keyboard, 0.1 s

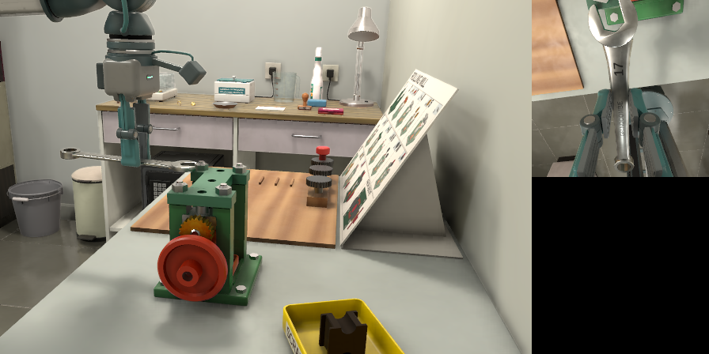R -183 173 700, 0 100 0, -25 0 -97, 18. Base. Camera 336, 1 28 96, 100 -3 0

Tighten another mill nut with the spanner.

> d3 x18
